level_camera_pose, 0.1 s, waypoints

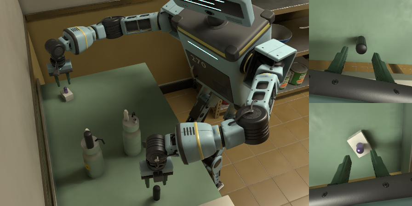R -455 1000 1167, -1 100 1, -94 0 -35, 41. L 10 988 591, 0 100 0, 98 0 18, 51. Base. Camera 1096, 0 70 72, 100 0 0
R386750542499600501406500465041 L502747398500600500598500518051 B500500500

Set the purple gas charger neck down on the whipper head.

R386757540500600500406500465041 L502747398499600500598500519051
